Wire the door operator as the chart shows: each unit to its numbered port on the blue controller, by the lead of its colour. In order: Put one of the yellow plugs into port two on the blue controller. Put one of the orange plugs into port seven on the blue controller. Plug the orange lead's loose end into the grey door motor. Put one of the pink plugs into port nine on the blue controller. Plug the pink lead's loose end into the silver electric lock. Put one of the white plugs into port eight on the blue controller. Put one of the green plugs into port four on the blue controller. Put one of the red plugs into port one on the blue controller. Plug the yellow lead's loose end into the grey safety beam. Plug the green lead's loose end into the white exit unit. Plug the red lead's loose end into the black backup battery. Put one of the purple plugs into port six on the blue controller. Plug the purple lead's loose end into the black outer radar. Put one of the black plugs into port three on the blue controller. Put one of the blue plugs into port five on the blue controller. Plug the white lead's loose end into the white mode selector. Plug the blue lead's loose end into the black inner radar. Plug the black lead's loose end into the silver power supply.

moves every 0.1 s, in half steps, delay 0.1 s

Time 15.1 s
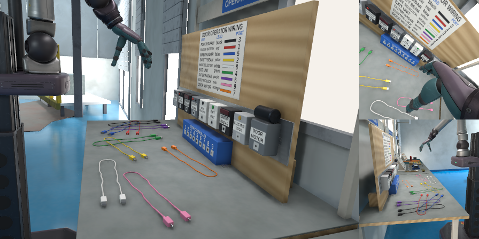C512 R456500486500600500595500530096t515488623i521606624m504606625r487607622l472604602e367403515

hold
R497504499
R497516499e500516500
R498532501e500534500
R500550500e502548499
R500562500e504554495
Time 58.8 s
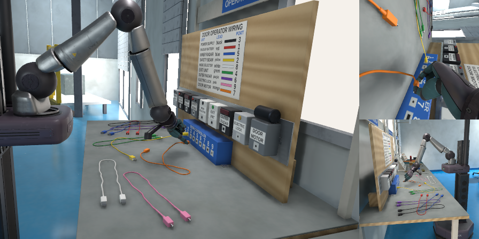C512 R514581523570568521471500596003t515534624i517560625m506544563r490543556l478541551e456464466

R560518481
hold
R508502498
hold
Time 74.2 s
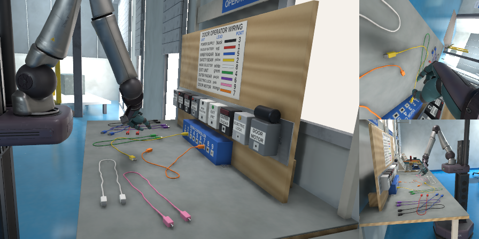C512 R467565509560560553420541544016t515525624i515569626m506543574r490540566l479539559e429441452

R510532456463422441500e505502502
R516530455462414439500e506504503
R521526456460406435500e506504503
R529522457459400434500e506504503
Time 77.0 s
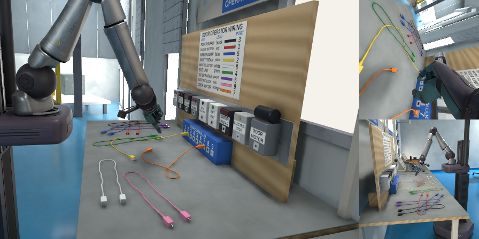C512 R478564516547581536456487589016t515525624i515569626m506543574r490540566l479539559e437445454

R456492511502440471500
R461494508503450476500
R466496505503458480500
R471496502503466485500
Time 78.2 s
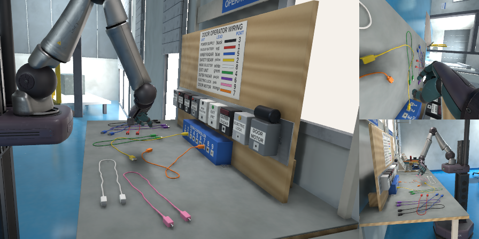C512 R467563519541568560418500557016t515525624i515569626m506543574r490540566l479539559e437446455

R496528500
R494558501
R494582501500498500500e572562490
R496584500500496500500
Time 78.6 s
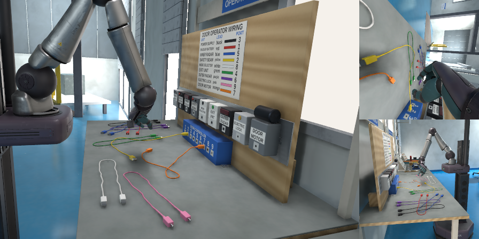C512 R467568519541568560417500556016t515525624i515569626m506543574r490540566l479539559e444451455

R496560497
hold
R497510499
hold
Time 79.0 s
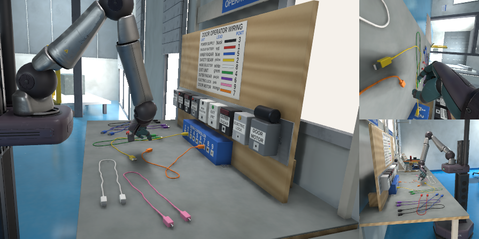C512 R467578519540568561416500555016t515525624i515569626m506543574r490540566l479539559e450457453

hold
hold
R507526512
R514552525
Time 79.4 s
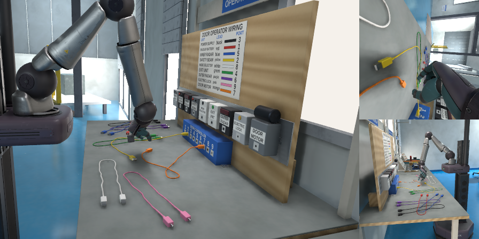C512 R467579520540569561416500555016t515525624i515569626m506543574r490540566l479539559e451458454

R516568530
R514566525
R506550515
R502536508
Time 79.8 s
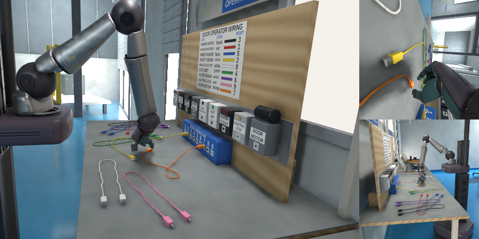C512 R469589524540569561416500555016t515525624i515569626m506543574r490540566l479539559e459468456

R501520502
hold
hold
hold
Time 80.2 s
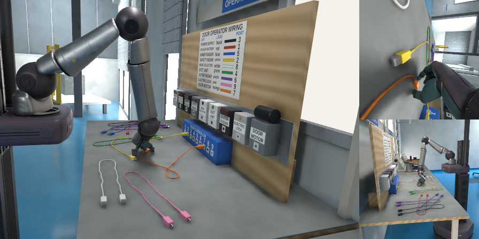C512 R470592525540569561416500555016t515525624i515569626m506543574r490540566l479539559e461471456

Rt500504500i500495500
hold
Rt500504500i500495500
Rt500503500i500494500
Rt500503500i500494500
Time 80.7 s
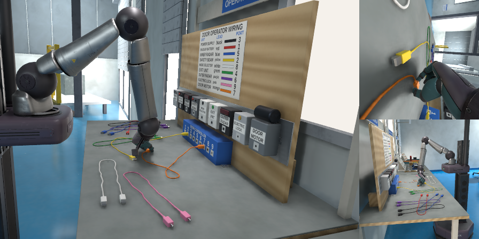C512 R470592525540569561416500555008t515530624i515563626m506543574r490540566l479539559e461471456

Rt500503500i500494500
Rt500503500i501494500
Rt500503499i501495498
Rt501509497i502489496m500500498r500500498l500500498
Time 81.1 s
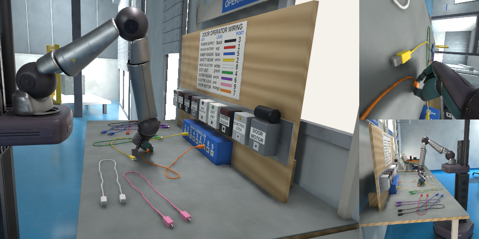C512 R470592525540569561416500555005t515531624i516558626m506543574r490540566l479539559e461471456

Rt502516495i503484493m500500497r500500497l501500497
Rt502517495m500500497
Rt502517495i503484494m500500497r500500497l501501497
Ri502484494m500500497r500500497
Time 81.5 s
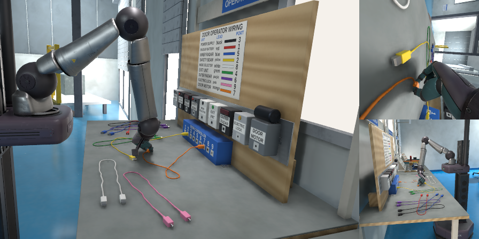C512 R470592525540569561416500555004t515532624i517557625m506543571r490540562l479539556e461471456

Rm500500497l500500498
Rm500500497r500501497l500500498
hold
Rm500500497r500501497l500501498
R505486493
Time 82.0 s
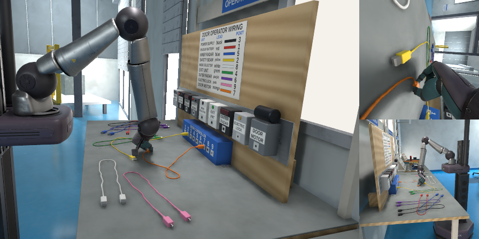C512 R470592525540569561416500555004t515532624i516557625m507544567r490541559l479540553e461471456

R514462481500504500500m500500497r500501498
R532438459500508500500m500501498l500501499
R549426436502514499500
R565424416502518499500
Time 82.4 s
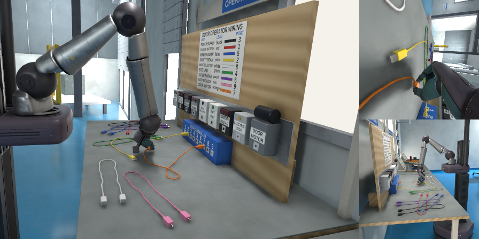C512 R473586521542569560418500557004t515532624i516557625m507544564r490542556l478541551e456463454

R578428402500522500500
R584430396500524500500e455458461
R587434393500526500500e462466460
R589438392500526500500
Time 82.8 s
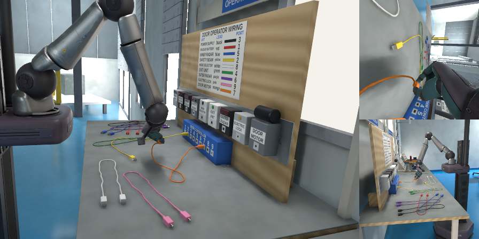C512 R486574505549568554426500567004t515532624i516558625m507545564r490542556l478541551e448455448

R590442391500526500500
R590444391500524500500
R592446390500524500500
R593448391499524498500
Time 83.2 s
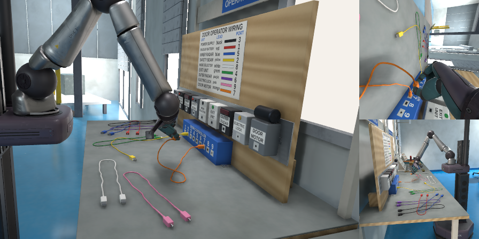C512 R502564487556569547436500577004t515532624i516558625m507545564r490542556l478541551e444453443

R595450390499526498500
R596452392500526500500
R596452392502526499500e508518468
R599454393502524499500e514524467
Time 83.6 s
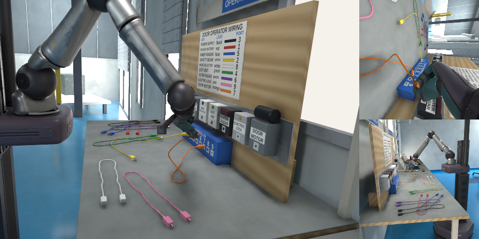C512 R518556468562569538448500585004t515532624i516558625m507545564r490542556l478541551e445454439

R599458395499524498500e518530467
R601460398499524498500
R602466403499524498500
R598472416499522498500
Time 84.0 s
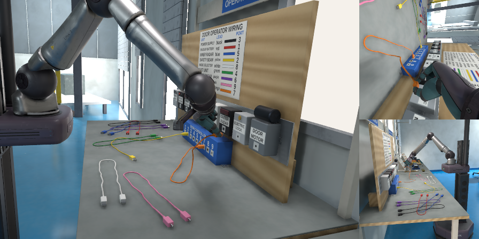C512 R535549450567569529460500592004t515532624i516558625m507545564r490542556l478541551e449460434

R589484435499518498500
R568492458499514498500
R539498479
R515498494
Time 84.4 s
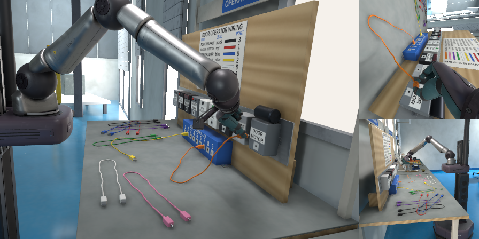C512 R550547439569569522469500595004t515532624i516558625m507545564r490542556l478541551e454468432

hold
hold
R498498501
R498500501
R497518504501502502500
